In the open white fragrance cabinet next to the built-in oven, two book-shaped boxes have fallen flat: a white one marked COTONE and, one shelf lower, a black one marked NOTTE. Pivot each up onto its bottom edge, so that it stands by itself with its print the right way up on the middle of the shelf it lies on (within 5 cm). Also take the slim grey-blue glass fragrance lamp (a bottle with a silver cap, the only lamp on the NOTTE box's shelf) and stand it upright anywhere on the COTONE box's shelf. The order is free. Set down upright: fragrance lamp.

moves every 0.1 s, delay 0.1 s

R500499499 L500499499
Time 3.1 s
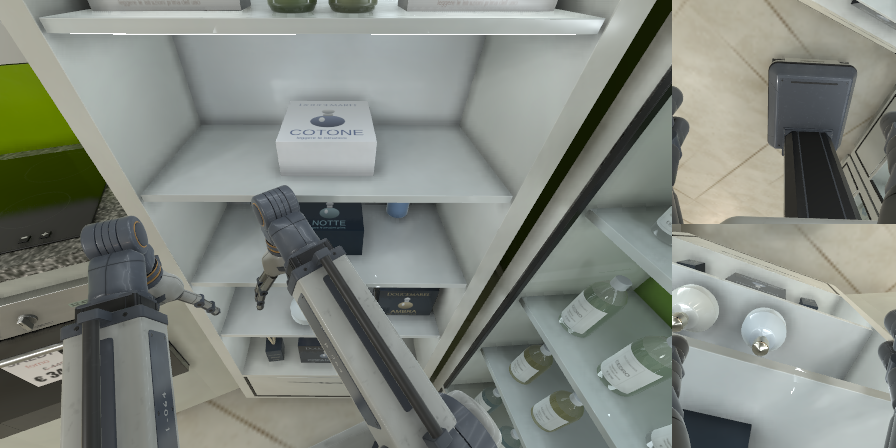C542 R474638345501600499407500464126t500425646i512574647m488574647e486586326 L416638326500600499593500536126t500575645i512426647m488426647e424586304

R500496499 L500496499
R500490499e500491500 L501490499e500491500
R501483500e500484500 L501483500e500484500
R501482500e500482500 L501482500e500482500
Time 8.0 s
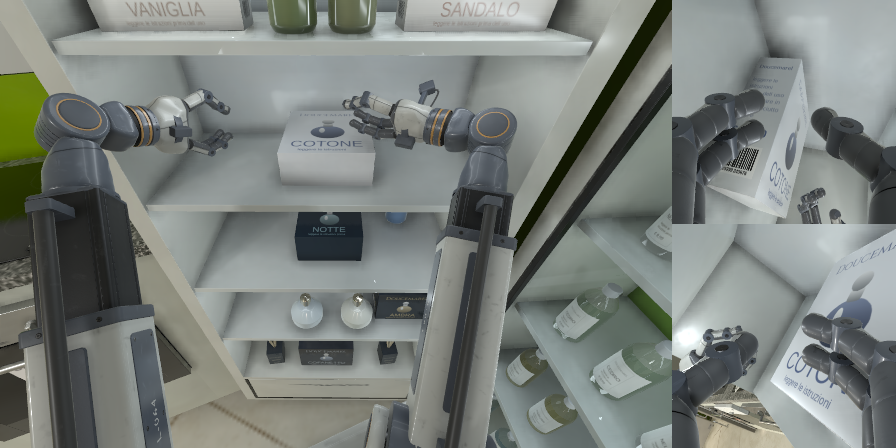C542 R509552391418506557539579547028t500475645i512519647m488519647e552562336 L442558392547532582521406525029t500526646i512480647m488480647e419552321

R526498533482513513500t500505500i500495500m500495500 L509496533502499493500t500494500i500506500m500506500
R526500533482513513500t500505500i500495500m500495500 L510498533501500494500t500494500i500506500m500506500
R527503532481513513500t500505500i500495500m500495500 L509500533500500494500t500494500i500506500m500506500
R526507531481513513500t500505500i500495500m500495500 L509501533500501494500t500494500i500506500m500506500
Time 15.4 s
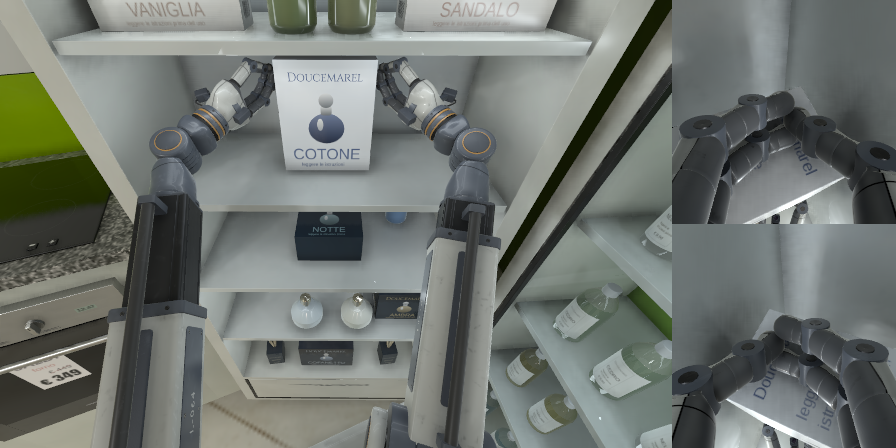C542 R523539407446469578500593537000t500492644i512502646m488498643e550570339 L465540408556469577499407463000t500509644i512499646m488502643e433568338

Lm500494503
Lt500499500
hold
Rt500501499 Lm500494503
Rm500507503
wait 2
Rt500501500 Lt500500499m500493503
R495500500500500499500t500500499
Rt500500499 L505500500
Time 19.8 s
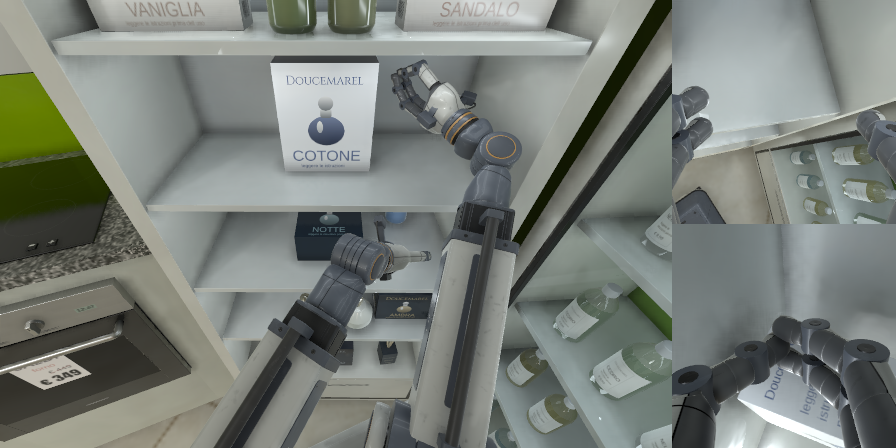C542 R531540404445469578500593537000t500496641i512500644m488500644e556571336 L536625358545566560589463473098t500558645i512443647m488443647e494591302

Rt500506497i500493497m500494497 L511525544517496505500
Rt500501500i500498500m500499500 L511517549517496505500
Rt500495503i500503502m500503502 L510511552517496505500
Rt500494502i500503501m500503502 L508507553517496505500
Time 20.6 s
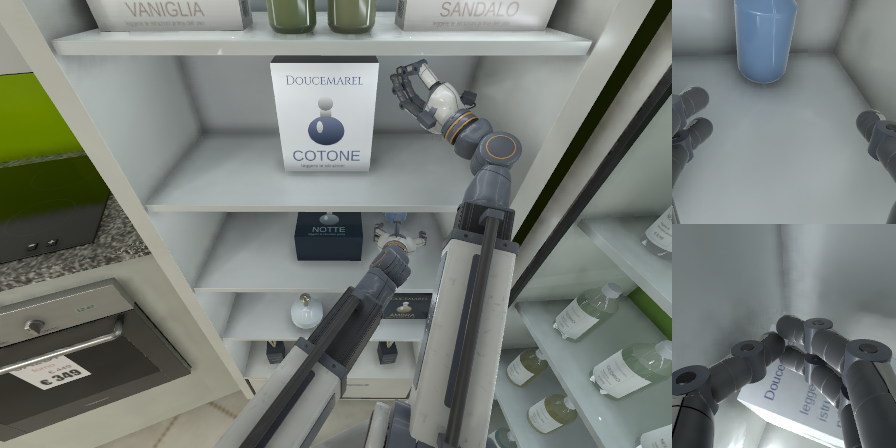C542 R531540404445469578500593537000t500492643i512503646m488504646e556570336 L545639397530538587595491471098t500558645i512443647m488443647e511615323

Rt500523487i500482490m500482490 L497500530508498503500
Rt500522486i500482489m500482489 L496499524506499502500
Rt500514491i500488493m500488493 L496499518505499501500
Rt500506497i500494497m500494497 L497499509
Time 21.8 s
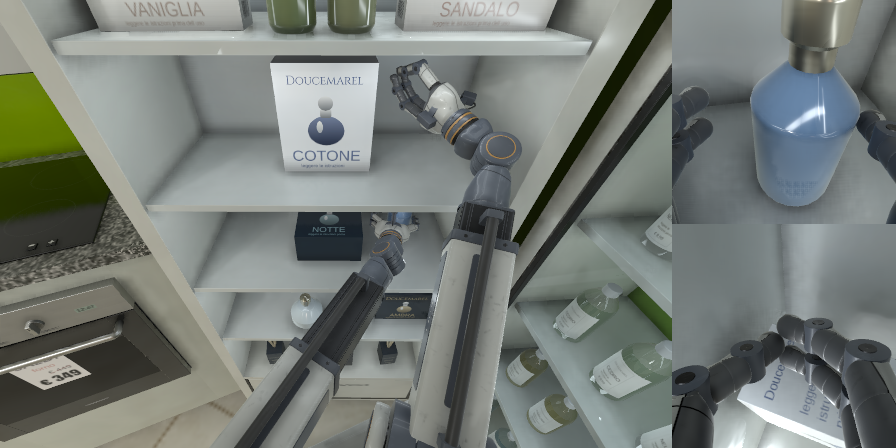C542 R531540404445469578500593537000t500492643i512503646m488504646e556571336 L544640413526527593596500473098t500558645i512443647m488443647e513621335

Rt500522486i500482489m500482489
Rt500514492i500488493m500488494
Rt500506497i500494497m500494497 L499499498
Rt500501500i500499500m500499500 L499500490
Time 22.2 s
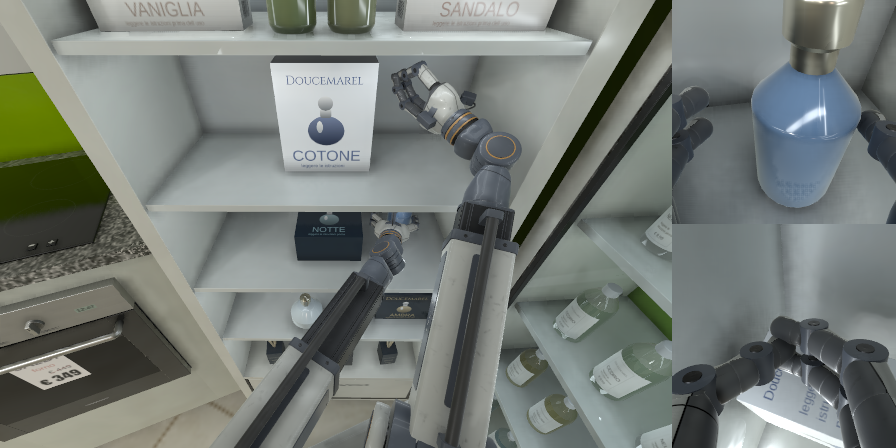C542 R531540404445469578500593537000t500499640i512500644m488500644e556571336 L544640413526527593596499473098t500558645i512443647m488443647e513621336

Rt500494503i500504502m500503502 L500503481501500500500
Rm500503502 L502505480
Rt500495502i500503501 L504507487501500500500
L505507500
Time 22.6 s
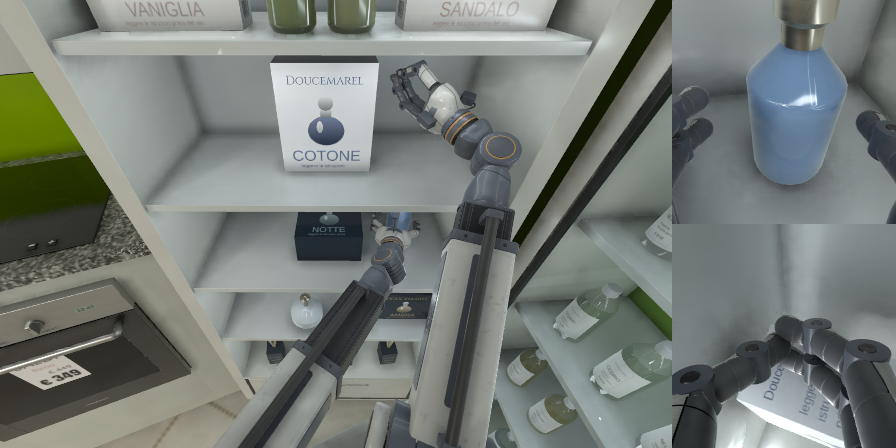C542 R531540404445469578500593537000t500495642i512503646m488503646e556571336 L544641407526526593596500473098t500558645i512443647m488443647e513623330

L505505511t500497500i500503500m500502500
Rt500507497i500494497m500494497 L504503515t500495500i500505500m500504500
Rt500519490i500485492m500485492 L504503514m500504500
Rt500525484i500479488m500480488 L503502511t500499500i500502500m500501500
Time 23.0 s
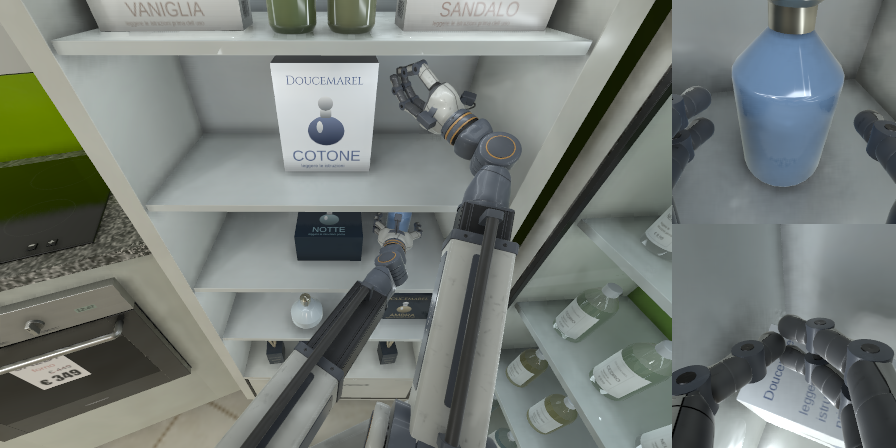C542 R531540404445469578500593537000t500493643i512504646m488503646e556571336 L547644410526526593596500473094t500556645i512445647m488444647e516625333

Rt500518489i500485492m500485491 L502501509t500491501i500507501m500507501
Rt500509494i500491495m500491495 L500500505t500500501i500501500m500501500
Rt500503498i500496498m500497498 Lt500493500i500508500m500508500
Rt500497501i500501501m500501501 L499499500t500503499i500498499m500499499
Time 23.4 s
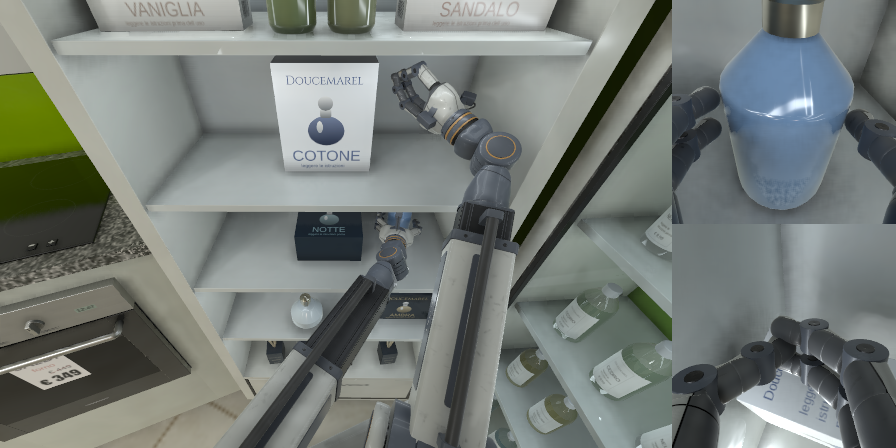C542 R531540404445469578500593537000t500499640i512500644m488500644e556571336 L548645414526526593596500473083t500550646i512450647m488449647e517626337

Rt500493502i500504502m500504502 Li500497500
Rt500494502 Lt500501500i500502500m500502500
Rm500503501 Lt500495500i500505500m500505500
Ri500502501 Lt500494500i500505500
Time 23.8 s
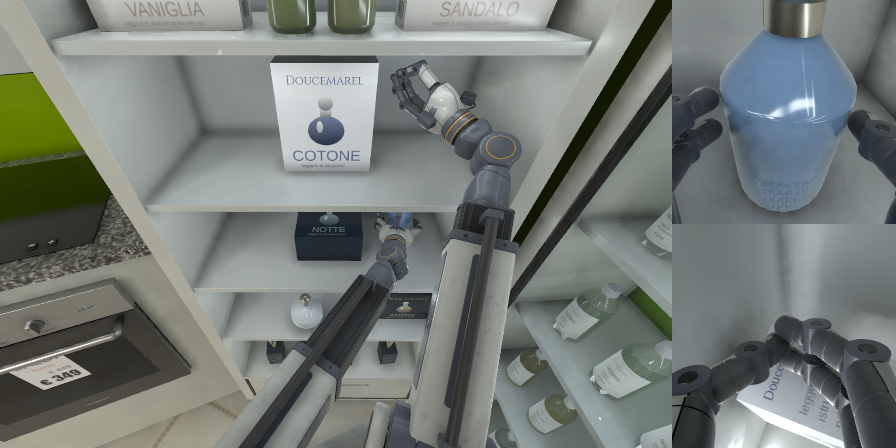C542 R531540404445469578500593537000t500494641i512503646m488503646e556571336 L548645415526526593596500473085t500552645i512450647m488450646e517626337

Rt500507497i500494497m500494497 Lt500495500i500505500m500505500
Rt500518491i500485492m500485492 Li500505500m500505500
Rt500525485i500480488m500480488 Li500505500m500505500
Rt500518490i500485492m500485492 Lt500498500i500505500m500505500
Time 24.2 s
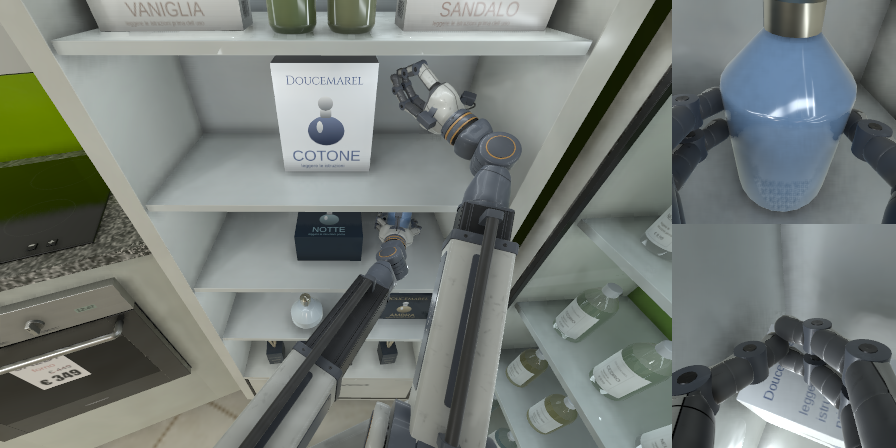C542 R531540404445469578500593537000t500496641i512501645m488501645e556571336 L548645415526526593596500473072t500546646i512457647m488456647e517626337

Rt500509495i500491496m500491496 Lt500497500i500505500m500505500
Rt500502499i500496499m500496499 Lt500495500i500501500m500501500
Rt500497501i500501501m500501501 Lt500492500i500505500m500505500
Rt500493503i500504502m500504502 Lt500482498i500513498m500513498
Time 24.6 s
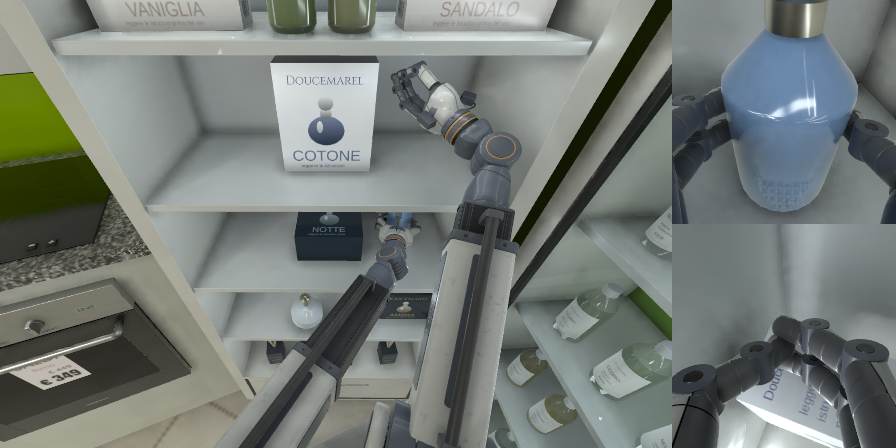C542 R531540404445469578500593537000t500498641i512501645m488501645e556571336 L548645415526526593596500473068t500544646i512459647m488459647e517626337

Rt500494502 Lt500473494i500522496m500522496
hold
Lt500472494i500523496m500523496
Rt500507497i500494497m500494497
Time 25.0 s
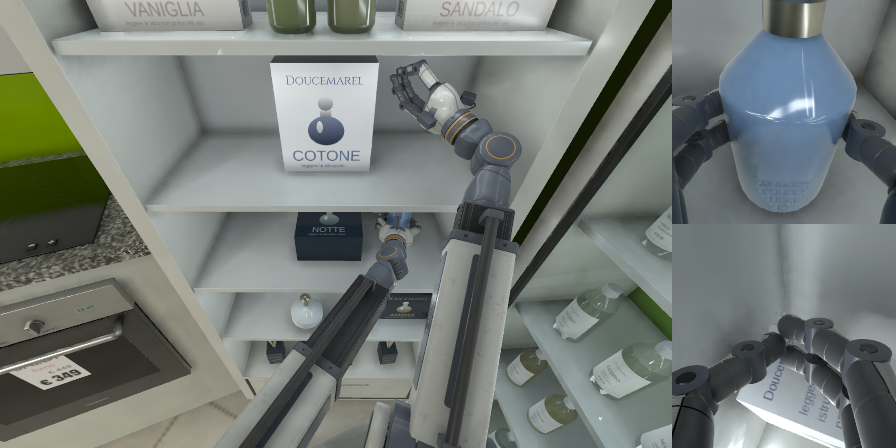C542 R531540404445469578500593537000t500492643i512504647m488504647e556571336 L548645415526526593596500473065t500542645i512460646m488460646e517626337

Rt500519491i500485492m500485492
Rt500525485i500480488m500480488
Rt500518489i500485491m500485491 L499498498
Rt500509494i500491495m500491495 L499490497500501500500
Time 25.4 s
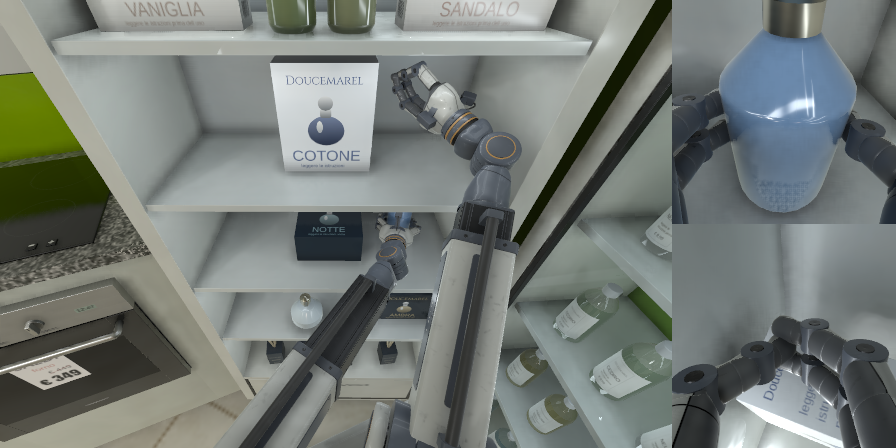C542 R531540404445469578500593537000t500500640i512500644m488500644e556571336 L548645415526526593596500473065t500542645i512461646m488460646e517626337

Rt500502498i500496498m500496498 L499481494
Rt500496501i500501501m500501501 L499475487500505500500
Rt500493503i500504502m500504502 L500477478500510501500
L500481471500513500500
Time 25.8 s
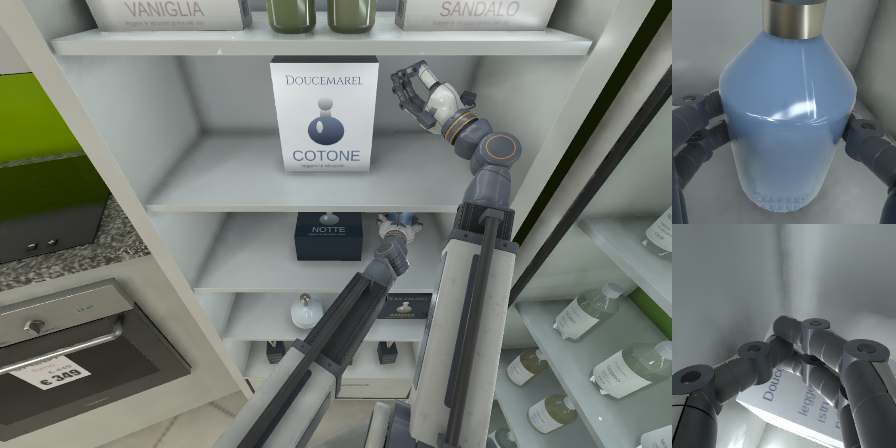C542 R531540404445469578500593537000t500497641i512502645m488502645e556571336 L548639411530527591595500468065t500542645i512461646m488460646e515622335

L500485466500514500500
L500488465501513500500
Rt500507497i500494497m500494497 L501490465501512500500
Rt500519490i500485492m500485492 L501492465500512500500
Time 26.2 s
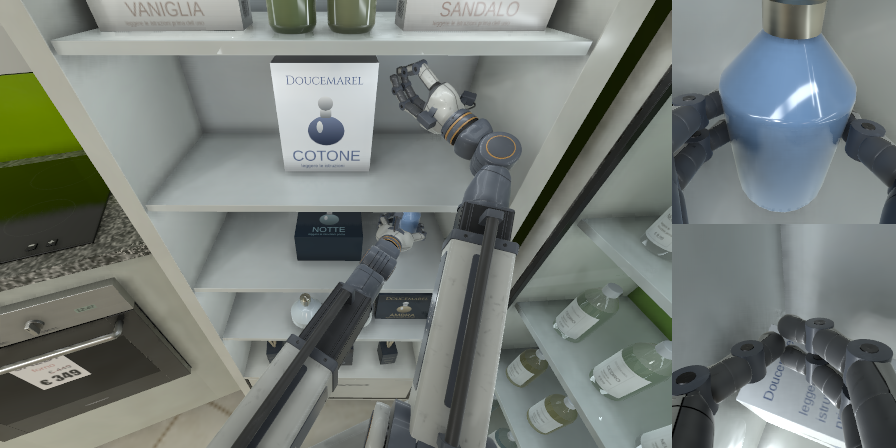C542 R531540404445469578500593537000t500492643i512504646m488504646e556571336 L549634398547526584587501451065t500542645i512461646m488460646e506617326

Rt500525484i500480488m500480488 L500494465500513500500
Rt500518489i500485492m500485492 L499495464500514500500
Rt500509495i500491496m500491496 L498496462500515500500
Rt500502499i500496499m500496499 L496496459500518500500
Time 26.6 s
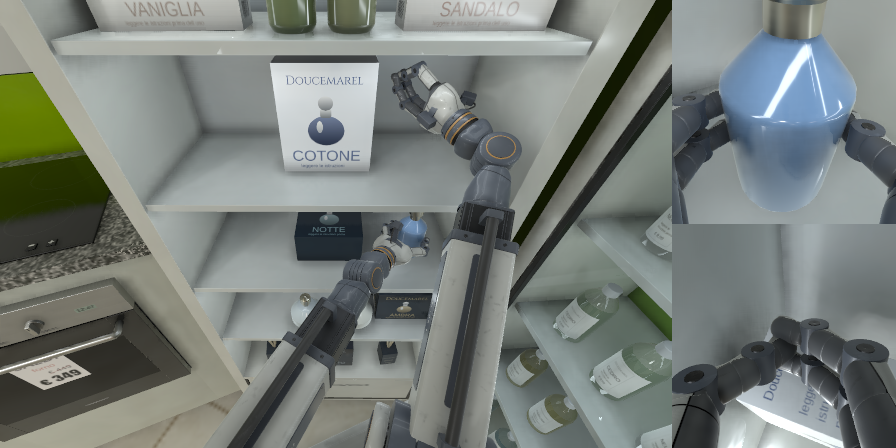C542 R531540404445469578500593537000t500499640i512500644m488500644e556571336 L549632383562527574577500436065t500542645i512461646m488460646e499615317

Rt500497501i500501501m500501501 L494496458500521500500
Rt500493503i500504502m500504502 L492494460500522500500
Rt500494502 L491492463500522500500
L488489465500523500500
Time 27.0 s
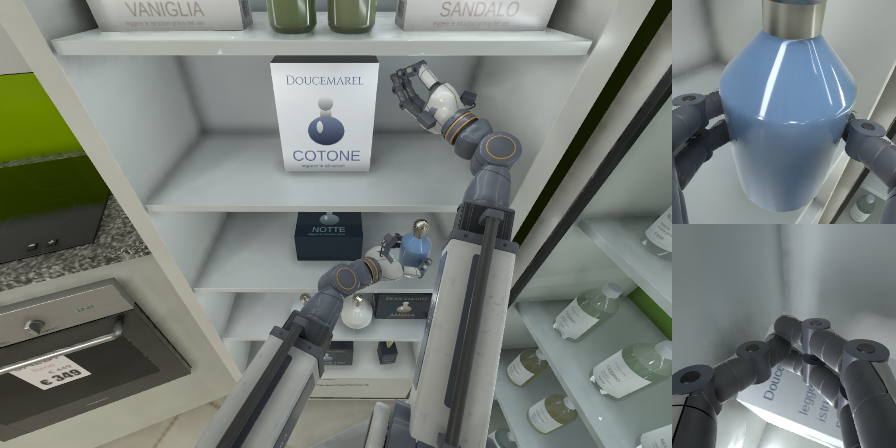C542 R531540404445469578500593537000t500496642i512502646m488502646e556571336 L547631366580527554556500417065t500542645i512461646m488460646e487614311

L484484466500523499500
Rt500507497i500494497m500494497 L480476468500522499500
Rt500519490i500485491m500485491 L476467469500521500500
Rt500525485i500480488m500480488 L473460472500518500500
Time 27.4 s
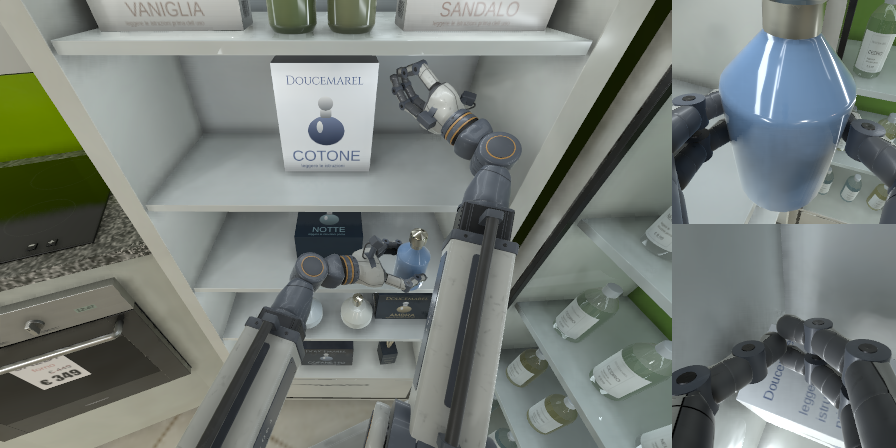C542 R531540404445469578500593537000t500495642i512502646m488502646e556571336 L540623352593526527528500404065t500542645i512461646m488460646e476610311

Rt500518489i500485491m500485491 L472456475499514500500
Rt500509495i500491496m500491496 L474453480499509500500
Rt500502499i500496499m500496499 L476450484
Rt500496501i500501501m500501501 L479447490500499500500
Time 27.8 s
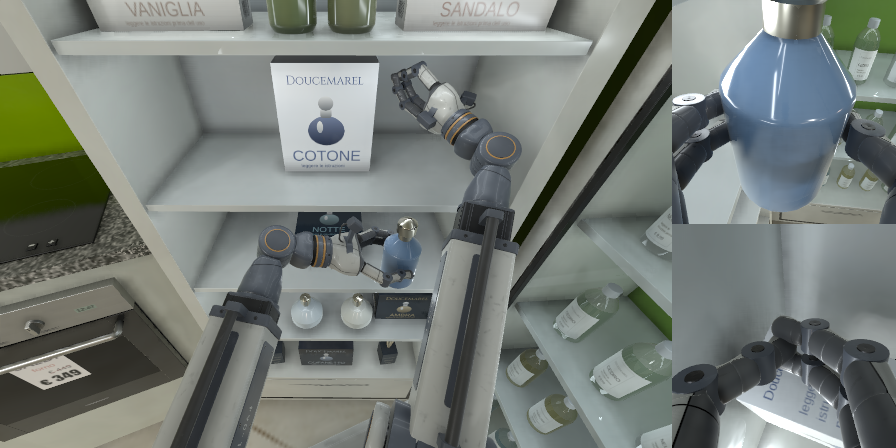C542 R531540404445469578500593537000t500499640i512501645m488501645e556571336 L529605343596526511512500401065t500542645i512461646m488460646e466597312

Rt500493503i500504502m500504502 L482444496500494500500
Rt500494502 L488445505499488500500
L493447513500483499500
L500452522500480499500
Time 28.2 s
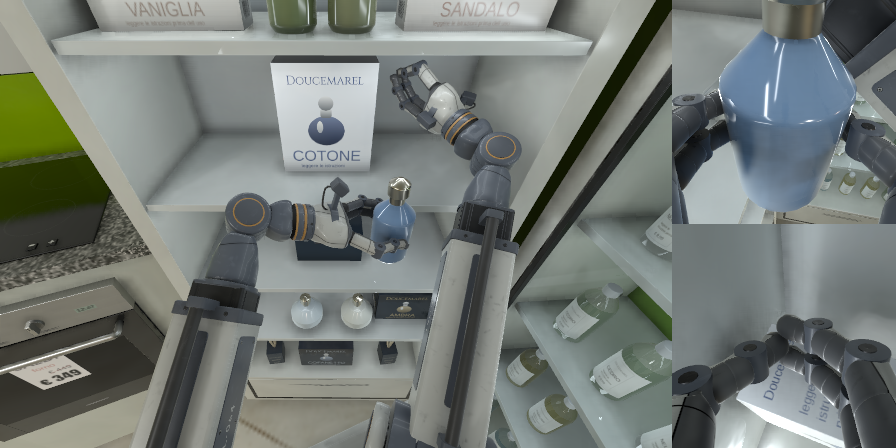C542 R531540404445469578500593537000t500493642i512504647m488504647e556571336 L523583343594526523524500403065t500542645i512461646m488460646e461580308

Rt500507497i500494497m500494497 L505459529500479499500
Rt500519491i500485492m500485492 L512468537500479499500
Rt500525485i500479488m500479488 L516477543500480499500
Rt500518489i500485491m500484491 L520484543500482500500
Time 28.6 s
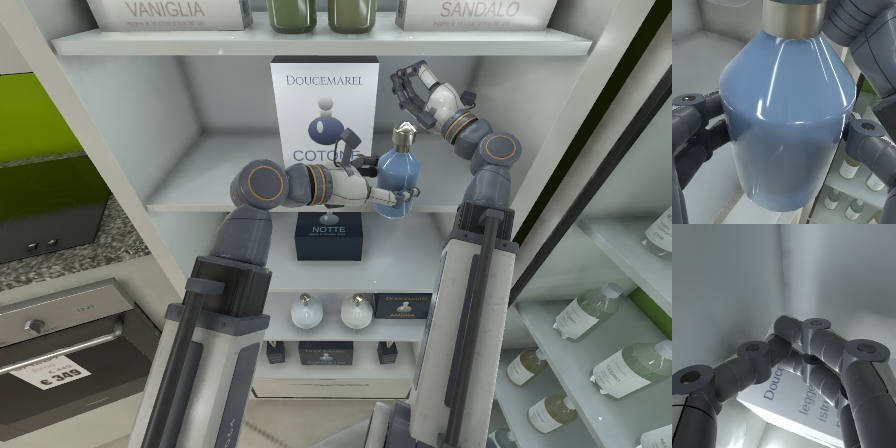C542 R531540404445469578500593537000t500498641i512501645m488501645e556571336 L526568357583526549551500414065t500542645i512461646m488460646e467566306

Rt500509495i500491495m500491495 L521490539501485500500
Rt500502498i500496498m500496498 L520493532501489500500
Rt500497501i500501501m500501501 L518496526500492500500
Rt500493503i500504502m500504502 L516500520500494500500
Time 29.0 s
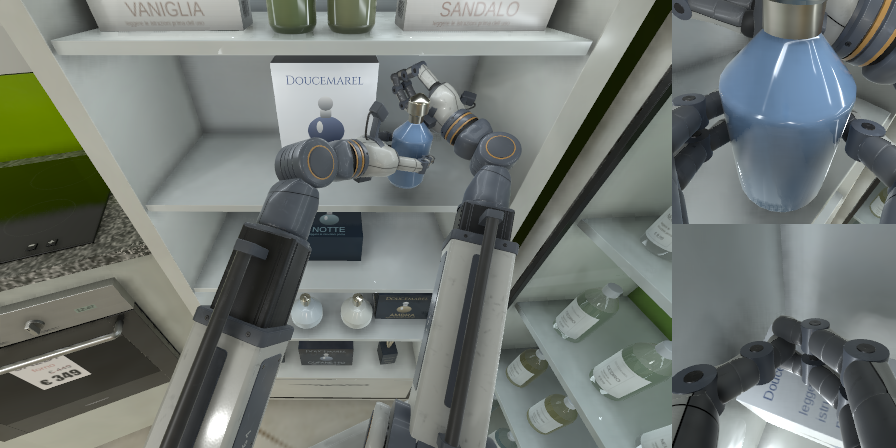C542 R531540404445469578500593537000t500498641i512501645m488501645e556571336 L534564373573526564566500425065t500542645i512461646m488460646e480561313

Rt500494502 L514504516
L508503510
R499499498 L503501504500499500500
Rt500507497i500494497m500494497
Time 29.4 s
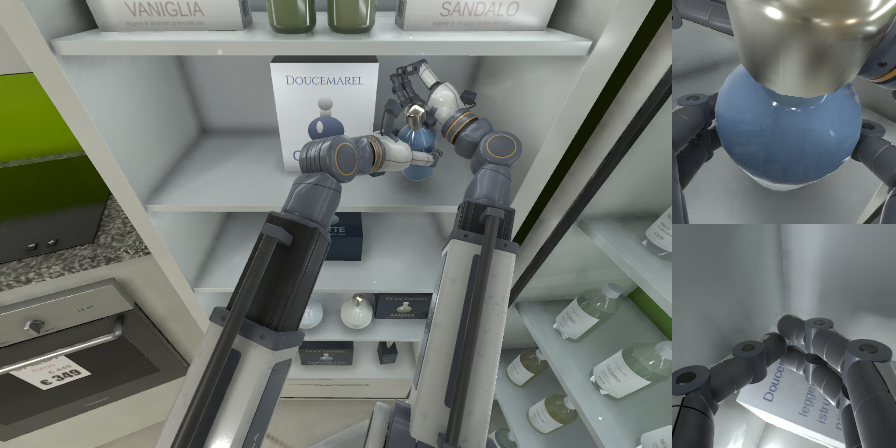C542 R531540404445469578500593537000t500492642i512504647m488504647e556570336 L539565379570526567569501427063t500542645i512464646m488461646e486562318

Rt500518491i500485492m500485492
Rt500524485i500480488m500480488
Rt500518489i500485491m500485491 L499500500498500500500
Rt500509495i500491495m500491495 L500500499495500501500
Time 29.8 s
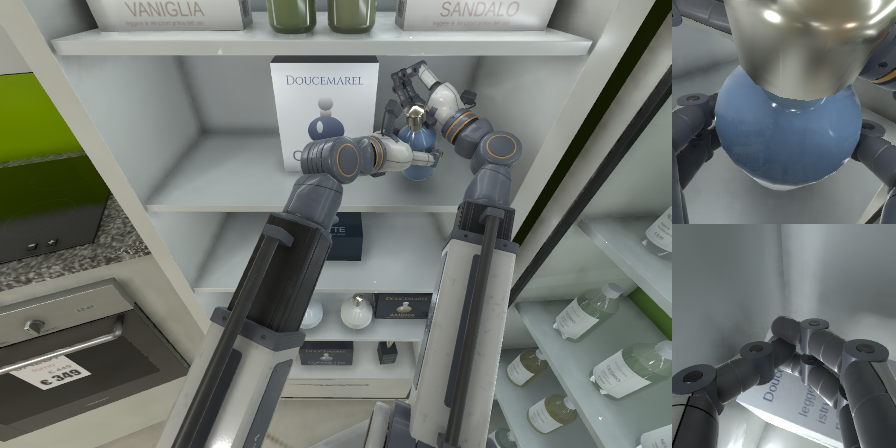C542 R531540404445469578500593537000t500499640i512500644m488500644e556570336 L539565379570526567569500428063t500542645i512464646m488461646e487562318

Rt500503499i500497499m500496499 L500501498491500502500
Rt500497501i500501501m500501501 L501501498489500502500
Rt500493503i500504502m500504502 L501501498488500503500
Rt500494502 L501501498487500503500
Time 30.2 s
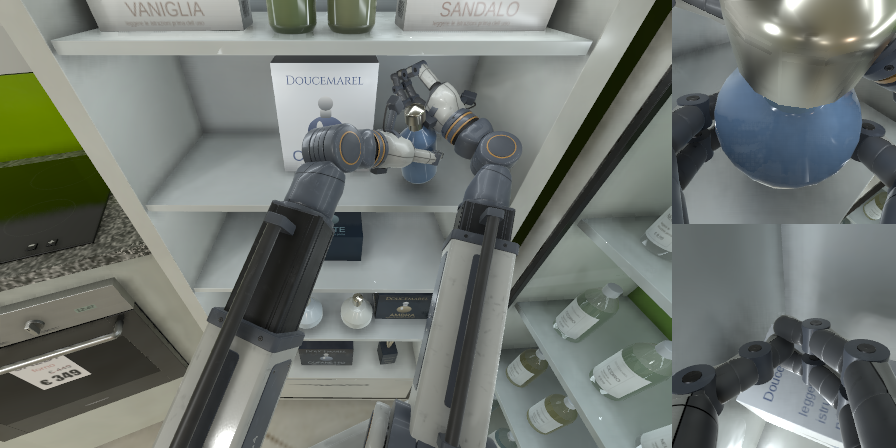C542 R531540404445469578500593537000t500497641i512502646m488502646e556571336 L540567379569535564570493429063t500542645i512464646m488460646e488558320

L501500498488500502500
L500501498489500502500
Rt500501500i500498499m500498499 L500501498491501502500
Rt500513494i500489494m500489494 L500500498492501502500
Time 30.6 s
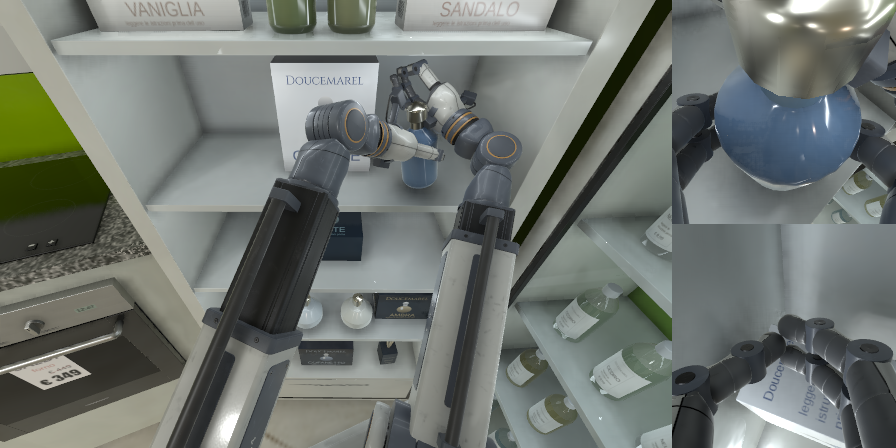C542 R531540404445469578500593537000t500492643i512504647m488504647e556571336 L540568378567547557570484430063t500542645i512463646m488460646e489553323

Rt500523487i500481489m500481489 L500499498494500501500
Rt500522486i500482489m500482489 L499499498495500501500
Rt500514492i500488494m500488494 L499498498497500501500
Rt500506497i500493497m500493497 L499498498
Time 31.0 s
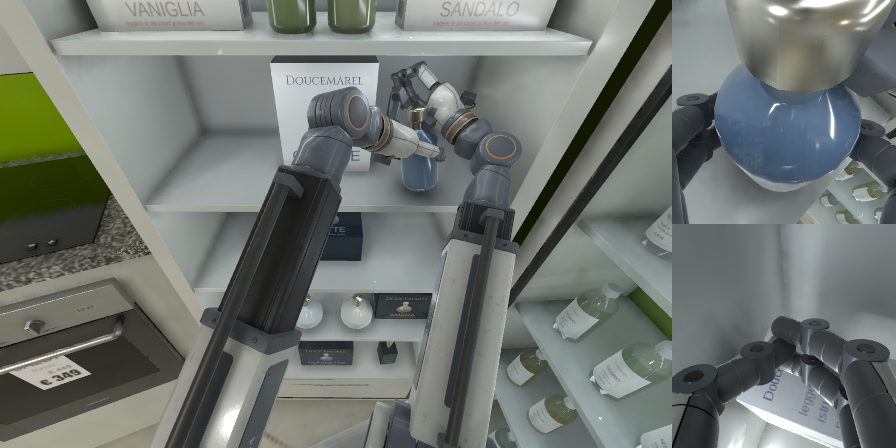C542 R531540404445469578500593537000t500499640i512500644m488500644e556571336 L541569378567553552570479432063t500542645i512463646m488460646e490550326

Rt500501500i500498500m500498500
Rt500495502i500503501m500503501
Rt500494502i500503501m500503501
R501499498 L497497499501500501500
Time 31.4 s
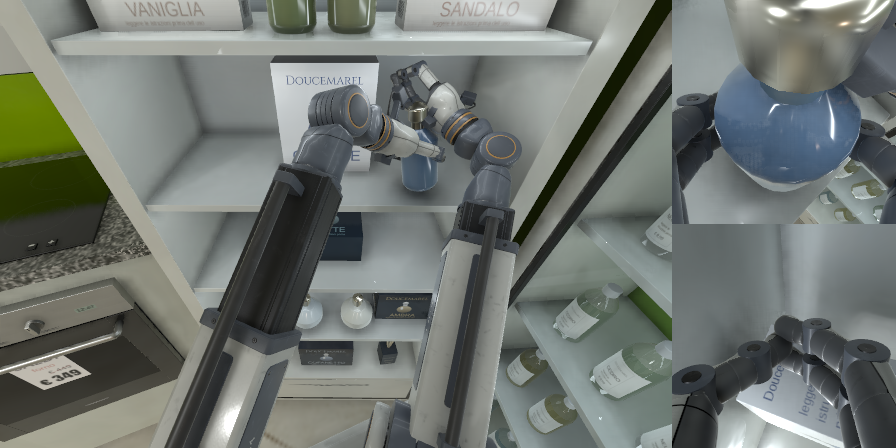C542 R531540404445469578500593537000t500496642i512503646m488502646e556571336 L541569378567553552570479432063t500542645i512463646m488460646e490549326

R504499497i500502501 L495497499502499502500
R507499496t500498501 L493498499504499503500
R509500495t500507497i500494497m500494497 L493498499505499504500
R509500495t500518490i500485492m500485492 L492498500506499504500
